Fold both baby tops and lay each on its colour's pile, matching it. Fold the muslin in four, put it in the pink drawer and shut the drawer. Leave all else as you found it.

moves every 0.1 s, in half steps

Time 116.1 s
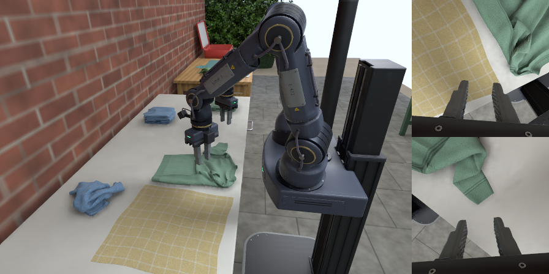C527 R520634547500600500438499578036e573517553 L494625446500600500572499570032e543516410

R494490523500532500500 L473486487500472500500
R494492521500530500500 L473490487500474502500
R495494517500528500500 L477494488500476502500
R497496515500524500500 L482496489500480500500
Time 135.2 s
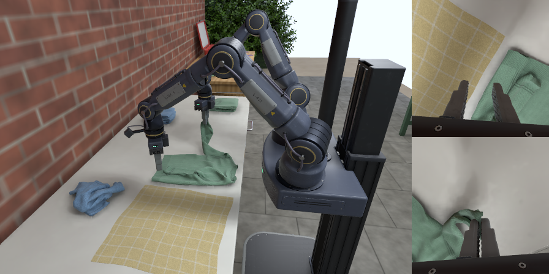C527 R495634549500600500556500583003e552523545 L453637458501600500482500598032e514535435

R480452493500512500500
R482454481500510500500
R487462472500510500500
R490466465500508500500
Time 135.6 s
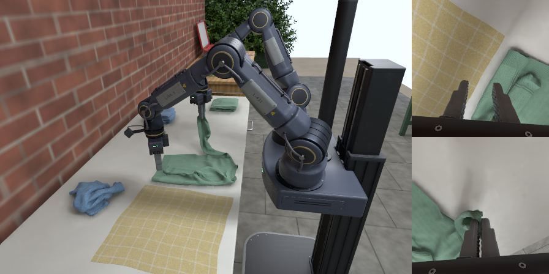C527 R491625545500600500562500579003e555521543 L453637458501600500482500598032e514535435

R492472469500506500500
R495480474500504500500
R497486484
R498492490500502500500
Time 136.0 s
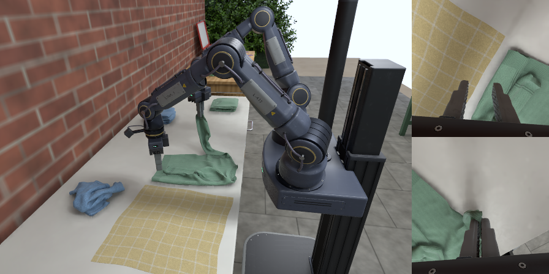C527 R490622540500600500564500577003e555520541 L453637458501600500482500598032e514535435

hold
hold
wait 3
R504500501
hold
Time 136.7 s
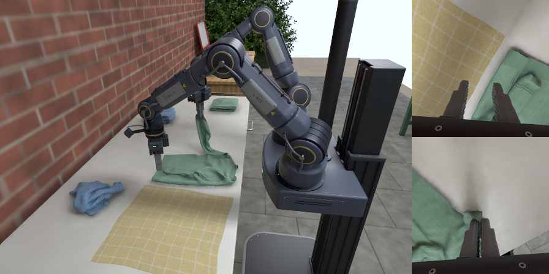C527 R490622540501600500564500577003e555520540 L453637458501600500482500598032e514535435

hold
hold
R495498487500504500500
R489498474500508500500
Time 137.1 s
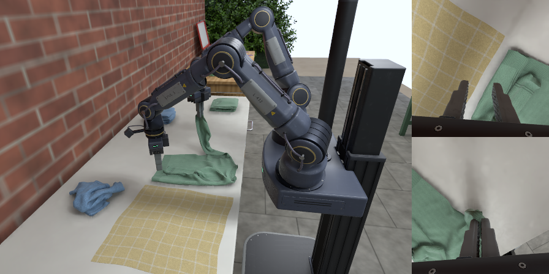C527 R489622539501600500566500576003e555520540 L453637458501600500482500598032e514535435

R481498463500510500500
R477498453500514502500
R474500450500516502500
R472500450500516500500
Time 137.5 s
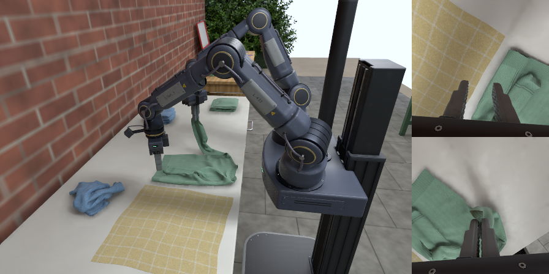C527 R484622529500600500573500569003e551521535 L453637458501600500482500598032e514535435

R471500451500516500500
R469502453500516502500
R467508455498516502500
R466514458498516500500
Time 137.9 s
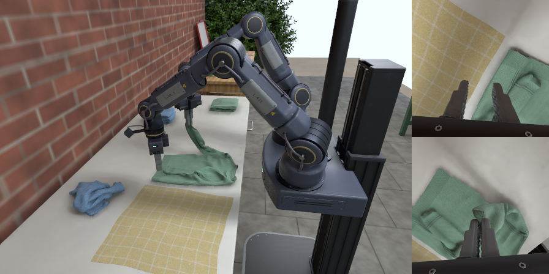C527 R477623519500600500580500560003e545523529 L453637458501600500482500598032e514535435

R469522463500514500500
R469528467500512500500
R470532471500510502500
R471538473500510502500
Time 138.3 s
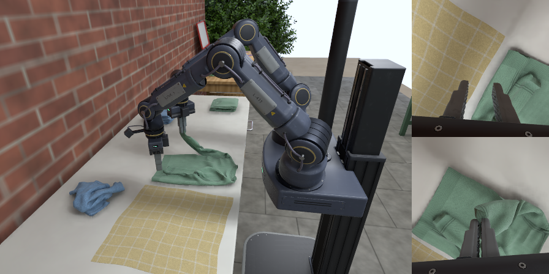C527 R470630512500600500585500552003e537529523 L453637458501600500482500598032e514535435

R473540474498512502500
R475540476498512500500
R475542476500512500500
R475544476500510500500
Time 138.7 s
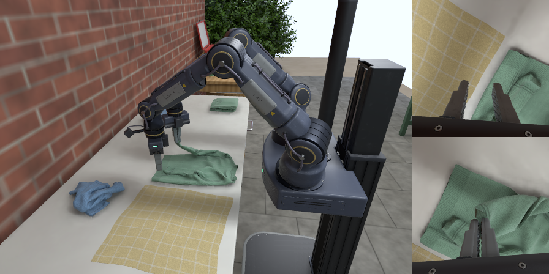C527 R464639507500600500590500545003e529536518 L453637458501600500482500598032e514535435

R478544478500510502500
R480546479500510502500
R482548481500508502500
R483548483500508500500
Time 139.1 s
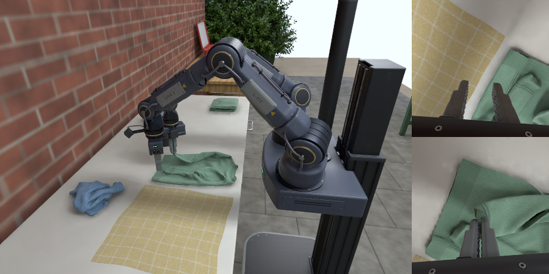C527 R459649503500600500592500539003e523543514 L453637458501600500482500598032e514535435

R485544486498508500500
R490540490498506500500
R495528493500504502500
R497520494
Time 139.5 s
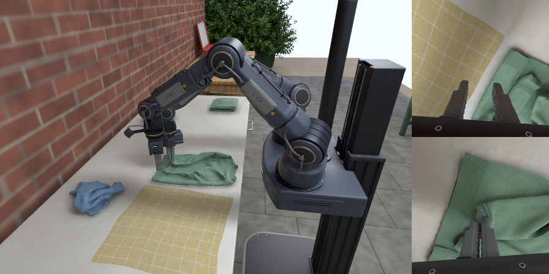C527 R457657500500600500594500535003e519550511 L453637458501600500482500598032e514535435

R500508498500502500500
R500502500
hold
hold
hold
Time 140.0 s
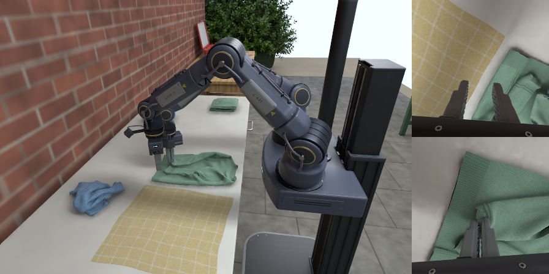C527 R457658500500600500594500534003e518551511 L453637458501600500482500598032e514535435

R501502496500500500535 L501500504498500502497
R499508492 L497500507499502504500
R494508489 L494500511
R489504486 L488502512500504500500
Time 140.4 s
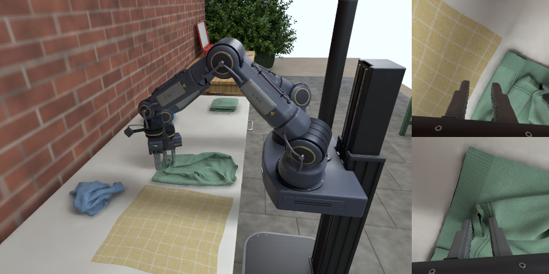C527 R456659499500600500594500534023e517553510 L452637459499600500483500599029e514535436

R485500484 L484502515500506500500
R481494485 L481504516
R481482487 L481504520500504500500
R486474490 L482502522500504500500
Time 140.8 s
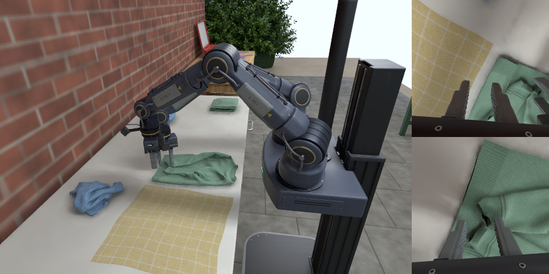C527 R451658495500600500594500534038e516556508 L447639463500600500487500599029e511539438

R497470505500494502500 L485502517500504500500
R510464521500486502500 L486502513500504500500
R523458534500478500500 L483502515500504500500
R533454545500474500500 L481502518500506502500
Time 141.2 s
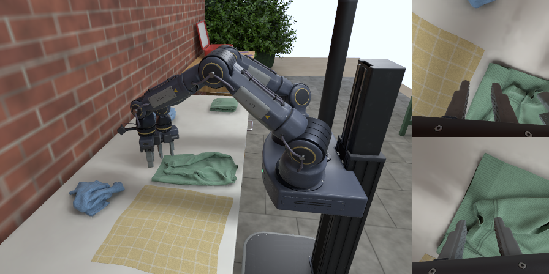C527 R454650500500600500589500545038e519550511 L443639466500600500490500599029e508543440

R542464553500470500500 L485504519500506502500
R553478555500468500500 L491504518500506500500
R558490552500470500500 L495504517500506500500
R562492552502472500500 L497504515500506500500
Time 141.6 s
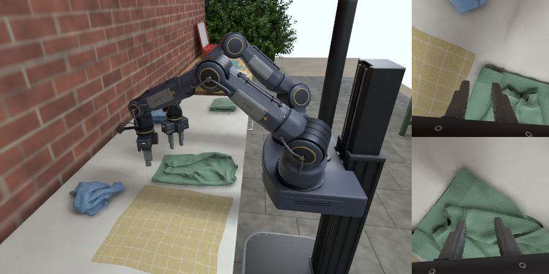C527 R465646512499600500577501564038e526540521 L440641470500600500495500600029e506547442

R565492545502474498500 L499504514500506502500
R568494540500474498500 L501504514500506502500
R573496533500472500500 L501504518500506500500
R576496525500472500500 L504504524500506500500
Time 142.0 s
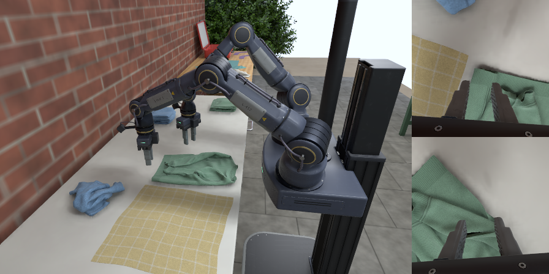C527 R479645520499600500562500578038e534532528 L440642474500600500499500600029e505549444

R577498512498470500500 L508506533500506500500
R578500504496468501500 L510508543500506500500
R581504497496468501500 L514510556500506500500
R580504495496470501500 L519512568500506500500
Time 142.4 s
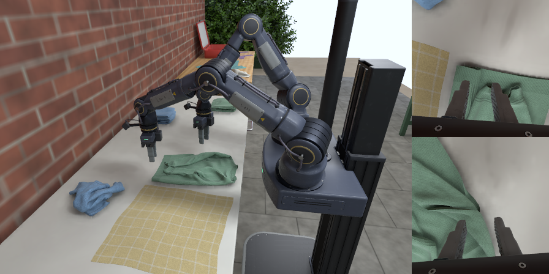C527 R493645521499600498545503589038e543526534 L442644482500600500503500600029e505552449

R576506492496470501500 L520512574500508500500
R568508492494472501500 L520514574500508500500
R557510489494476501500 L520518574500506502500
R547512489496480501500 L522522573500504502500
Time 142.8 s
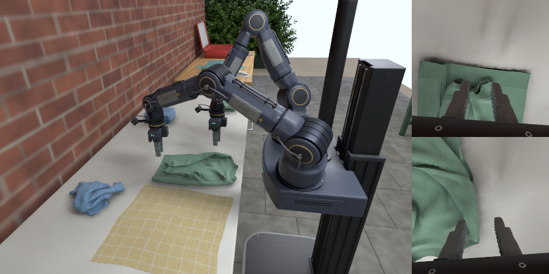C527 R508647520499600493526507596038e549523538 L446647498500600499508501600029e506558459

R540514485496486501500 L523526569502504500500
R533518480496492501500 L525528567502504500500
R524520477498496500500 L523530559500504500500
R516518479498496500500 L522528551
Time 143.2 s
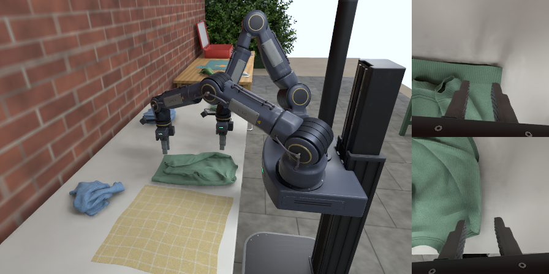C527 R515652515499600491518509598038e548523538 L451654514500600499511501599029e508566467

R507514482 L514522534500502502500
R506510487498498500500 L511514524
R502504491 L506506511
L505500503502500500500
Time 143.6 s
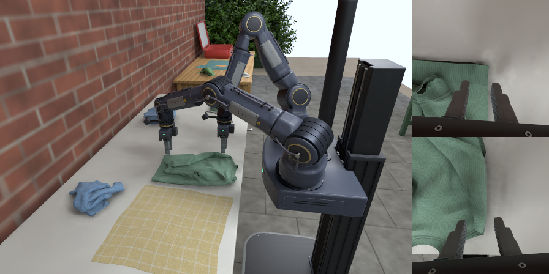C527 R516654513498599490517510598038e545524537 L452657519499600499512501599029e509570471

hold
hold
hold
hold
R502504498502500502497 L500502498
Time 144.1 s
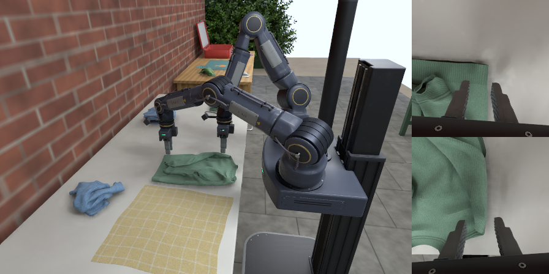C527 R515654513498599490517510598038e545524537 L452657519499600500512500599029e508570471

R502514498 L500510498498500500500
R504522497504500499500 L500516500496500501500
R502524498506500499500 L500518500496500501500
R504522497506500499500 L500516500496500501500
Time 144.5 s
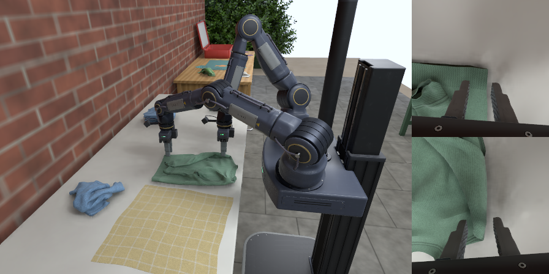C527 R516658513499600493517507598035e541526532 L452661519499600498512503599029e508574472

R504522497504500499500 L502518498
R502522498504500499500 L500516500498500500500
R502522498506500499500 L500516500496500501500
R502518498 L500514500
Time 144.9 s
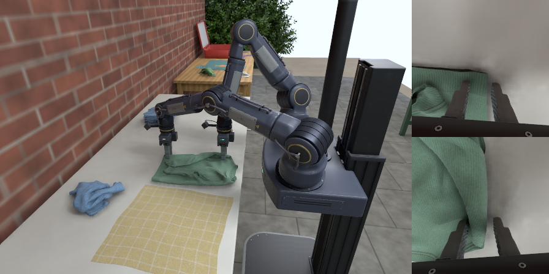C527 R516663513500600496517504599035e537529527 L452664520499600495512505599029e508579474

R502510498 L502510500
R500506500
hold
R502504500 L502506500
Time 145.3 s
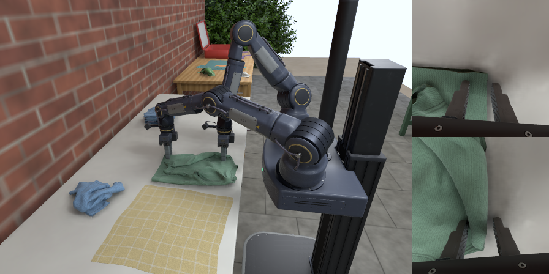C527 R516664513499600496517504599035e535530526 L452664519499600495512505599029e508580474

hold
hold
R502502500 L502504500
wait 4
R500502498502500502492 L502504500500500500492
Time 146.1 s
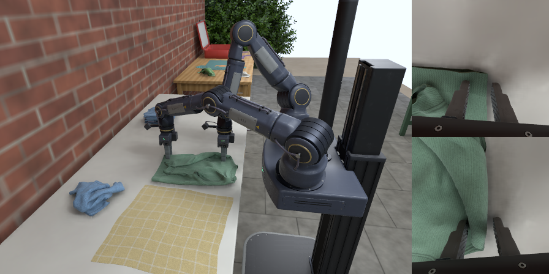C527 R516664513499600496517504598035e535530526 L452664519499600495512506599029e508580474

L502504498
R501502496 L501504494
R501502494 L501504492
R501502492 L500504490
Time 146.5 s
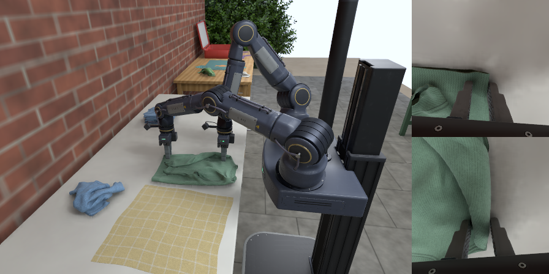C527 R516664512499600497517503599027e535530525 L451664519499600494512506599021e508579474

R501502492500500498492 L502504491502500500492
R501504492 L502504489
R501504494500500500492 L502504491500500500494
R501502494
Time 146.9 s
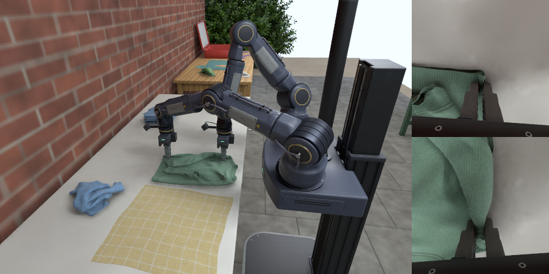C527 R516664511499600496517504598011e535530525 L451664517499600495512506599006e508577473

R502502498502500500496 L501506496500500500497
R502502498
R502504498500500500497
L502504498
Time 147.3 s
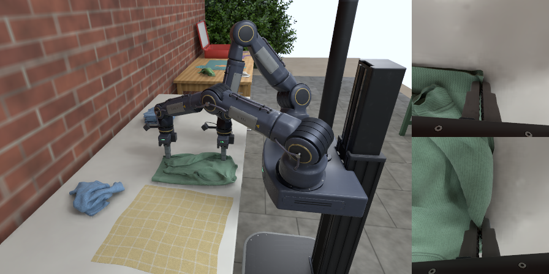C527 R515664510499600497517504599004e535530524 L451664517499600495512506599002e508577473

L502504498500500500497
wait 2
R502496498 L503498495
R501488494 L502490491502502500500
R502478487 L500480490
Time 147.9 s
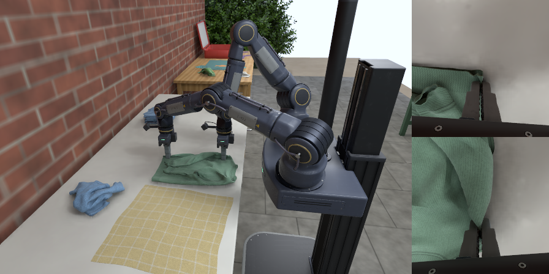C527 R515663510499600496517504599004e536529524 L451663516499600495512505599002e508576472

R503468485502500500500 L500472488502502500500
R501466484 L499468486502504500500
R501468482 L499470486
R498470478 L499472482502504500500
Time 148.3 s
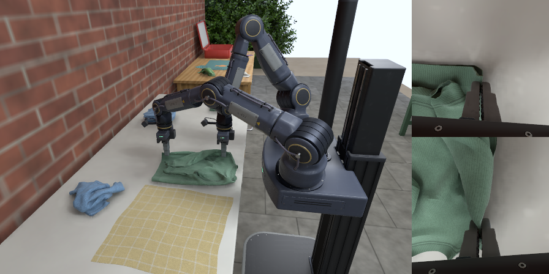C527 R515656507499600497517503599004e542525523 L450657514499600496514504599002e508570470

R500474478502500500500 L498476480
R499480472 L498480476502504500500
R498488470502502500500 L497486472502506500500
R498500468 L497498472504506499500
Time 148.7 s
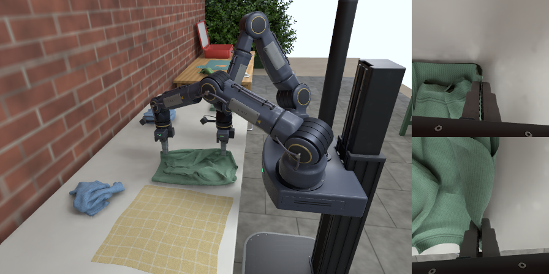C527 R515652501499600498517502598004e545523520 L450653509499600497518503598002e507564466

R498512470502500500500 L497508474504506499500
R499520474 L498516476
R500524478502500500500 L496518480502504500500
R501526482 L499520484
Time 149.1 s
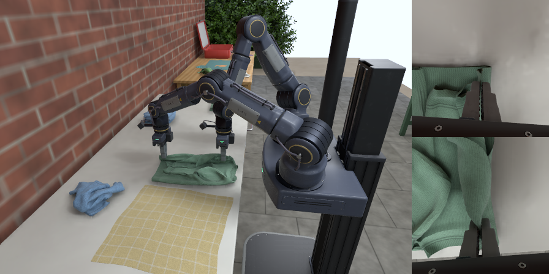C527 R514656496500600500517500599004e541526514 L449656504500600500521500598002e505563462

R501522486 L500518490
R502518491 L501514494500502500500
R501512496 L501510494
R500506498
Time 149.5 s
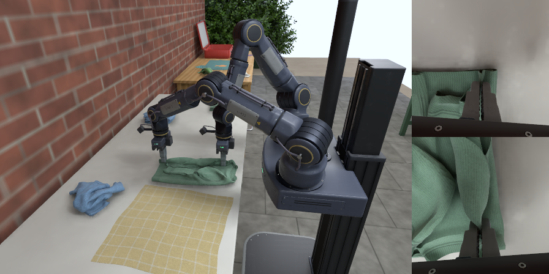C527 R514660494500600500517500598004e538528510 L448660503500600500522500597002e505564462

hold
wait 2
R502498500500500500540 L502498500502500500540
R502498498500500500540 L502498500502500500540
R502498498500500500540 L502498498500500500540
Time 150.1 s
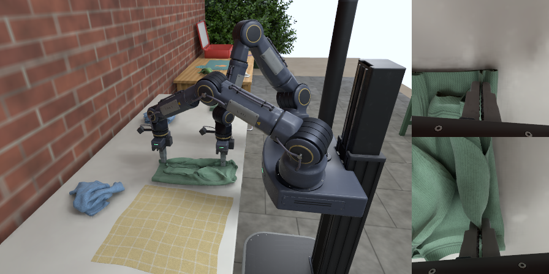C527 R514660493500600500517500598004e538529510 L448660503500600501522499597008e504564461

R502498498500500500540 L502498498500500500540
R502500500500500500540
R502500500500500500540
R502500500502500500540
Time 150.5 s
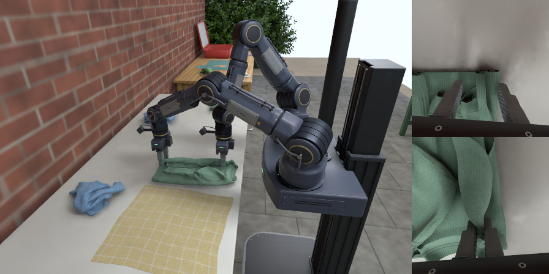C527 R514660493500600500517500598009e538529510 L448660502500600500522499597048e504564461

R502498500500500500531
hold
hold
hold
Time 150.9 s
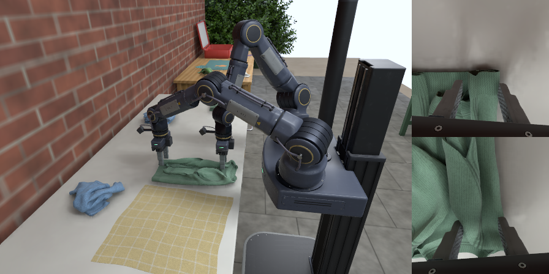C527 R514660493500600500517500598048e538529510 L448660502500600500522499597048e504564461

hold
R502498498
R501496496 L501496496
R501492494 L501490494
R501486494 L501486492
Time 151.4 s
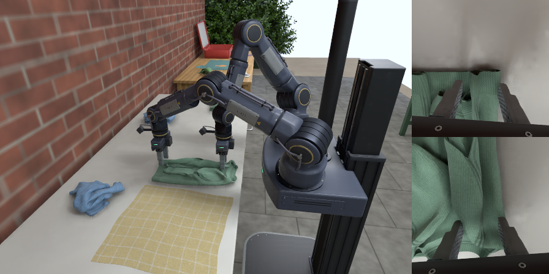C527 R514659493500600500517500598048e538528510 L448659502500600501522499597048e504563461

R502480498500498500500 L502480489500502500500
R503474506500492500500 L501470482500506500500
R506468513502482500500 L502462469500512502500
R510464519502474500500 L508458458500518502500
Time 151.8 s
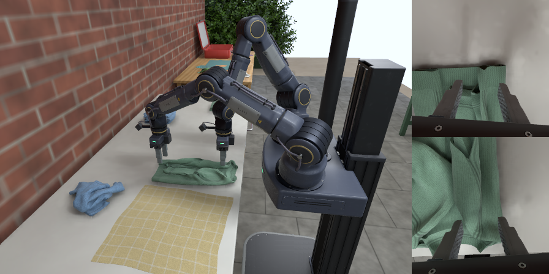C527 R514655493500600500513500599048e542525514 L448655499500600501525499597048e505558457

R510464519500470502500 L515460450500524502500
R510472519500468502500 L521470447498530502500
R508480519502466502500 L526478444498532502500
R507484517502466502500 L537482444498532502500
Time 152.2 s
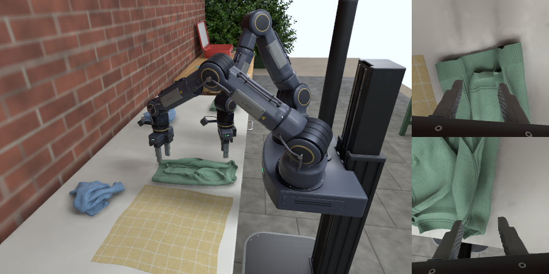C527 R516648498499600501487499599048e547521521 L452647487498600501546500589048e508547448

R505484515500466502500 L544484443498534502500
R507486515500466502500 L549486448500534502500
R506490513503466504500 L550488452500534502500
R506492511503468504500 L553492456498534502500
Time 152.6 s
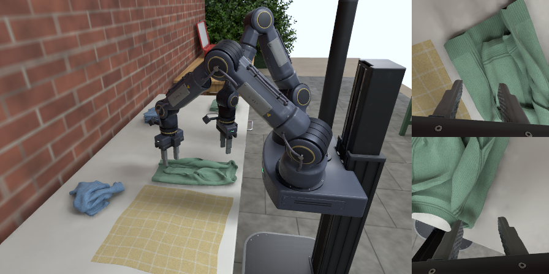C527 R517646501497600501463498593048e550520526 L462644476496600501567502575048e513537438

R505492507500468502500 L554494464498534502500
R505496505500466502500 L554496472498532502500
R505498503503466504500 L553496478498532502500
R506498499505466503500 L554498482498534502500
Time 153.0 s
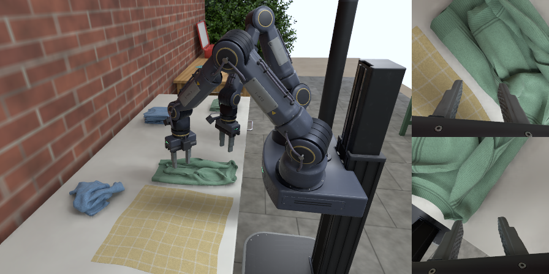C527 R518645502495600501441496581048e552519529 L473644470495600501583504556048e518530432

R506498499505466503500 L554498486499534504500
R508500499502468502500 L553500488497534505500
R508500499502468502500 L553500488496534503500
R508500497503468504500 L553500488498532502500
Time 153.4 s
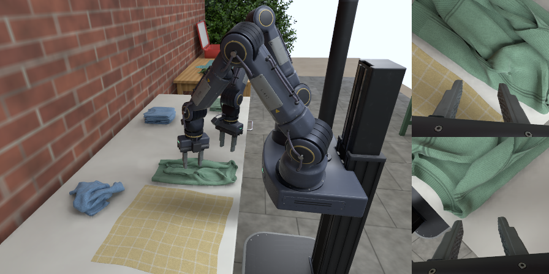C527 R519645502493600502425493566048e552519530 L483644467492600501593507536048e523526428

R507502495505466503500 L555500488499532504500
R509502496505466503500 L555500488497532505500
R509502496502466502500 L557502487496534503500
R507502495502468502500 L557502487496534503500
